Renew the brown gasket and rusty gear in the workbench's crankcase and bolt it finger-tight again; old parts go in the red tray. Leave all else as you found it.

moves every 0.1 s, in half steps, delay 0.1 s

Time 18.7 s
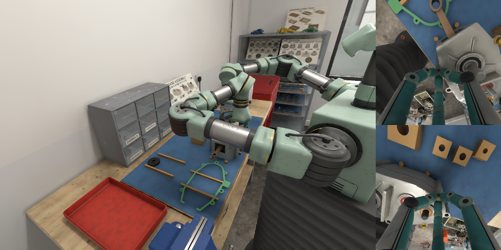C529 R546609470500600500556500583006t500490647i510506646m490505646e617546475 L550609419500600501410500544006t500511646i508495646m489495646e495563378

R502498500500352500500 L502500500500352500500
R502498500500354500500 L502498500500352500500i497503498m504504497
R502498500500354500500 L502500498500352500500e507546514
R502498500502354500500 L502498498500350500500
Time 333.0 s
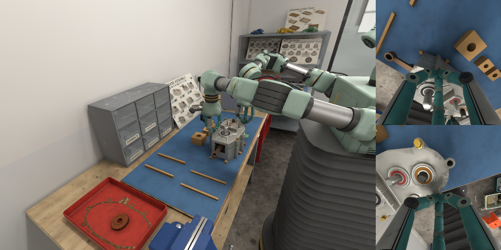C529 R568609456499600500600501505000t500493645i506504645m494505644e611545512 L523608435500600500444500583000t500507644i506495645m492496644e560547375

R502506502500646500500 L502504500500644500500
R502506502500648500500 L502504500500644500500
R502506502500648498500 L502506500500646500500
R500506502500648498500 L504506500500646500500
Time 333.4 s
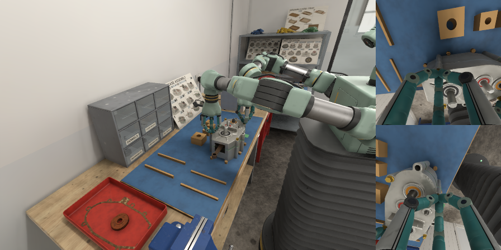C529 R568609456499600500569500428000t500493645i506503644m493506645e610547513 L522608435499600500525500597000t500507644i506495645m492497644e560546375

R500506502500648500500 L504506500500644500500
R500506502500648500500m504495498 L504504498500644500500i495504497m505502498
R502506500500648500500 L504504498498644500500
R500506502500646500500 L502506498498646500500
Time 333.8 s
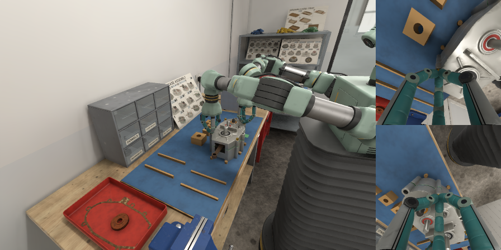C529 R568609456499600500490500401000t500493645i507503645m493507645e609551513 L522608435499600501589501545000t500507644i506495645m492497644e560545375

R500506502500638498500 L504506500498638498500
R502506502500600500500 L504506498498598498500
hold
R502506502500518500500 L502506498500516500500
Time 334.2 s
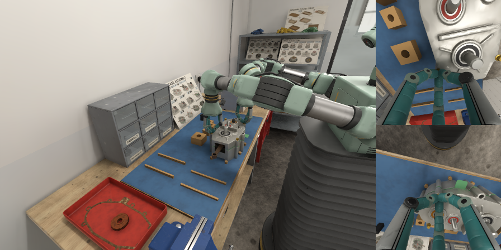C529 R568609456500600500422499437000t500493645i508503645m494506644e608555513 L522608435499600500595501468000t500507644i506495645m493496645e560545376

hold
hold
R502504502t500503499i494498498 L502504498
R502502502t500492502i504504501m493501501 L502502498t500509502i506498501m494496501
Rt500470504i523515504m474512504 Lt500530504i525487504m476485504
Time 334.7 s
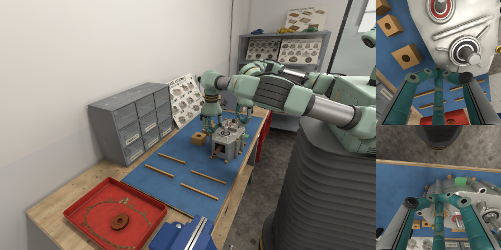C529 R568609456499600499417499444000t500493645i508503645m494506645e608555514 L522608435499600501592501461000t500507644i506495645m493497645e560545375

R500500502502498500500t500463502i536523502m462520502 L504498498500496500500t500539503i538479502m464478502
R502488500500490500500t500464499i534521501m467519501 L504484498500486500500t500536500i534481501m468481501
R502472498500476500500i521512498m478513499 L506466496500470500500
R504450500500454500500m481513500 L509444490500444498500m491495499
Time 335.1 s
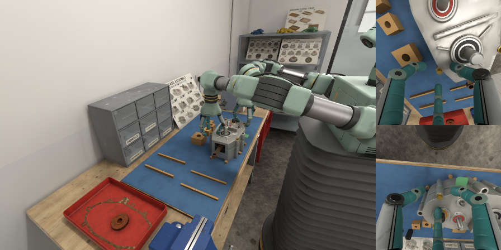C529 R568608456500600500419500442072t500453647i540524648m466517646e609554514 L522608435499600500593501464073t500541647i540477648m460477648e561544375

R508428502500432500500m484513499 L503422480500422500500
R521416515500416502500i501501500m485513499 L499414454500412500500t500506500
R542414531500408500500m497503499 L494418426500410500500
R559420546500406500500m504498500 L492426401500412500500t500501500
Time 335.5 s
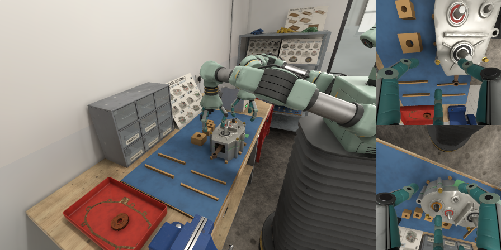C529 R569599457500600500442500419093t500447646i546526646m450529646e611547513 L522598433499600500600501500089t500553647i545474647m455474647e562538374

R569424552502406500500m506496501 L490432393500414500500t500499500
R569432554502412500500 L490436391500418500500
R565438550500418500500 L490442399500424500500
R550452539500436500500 L493452419500440500500
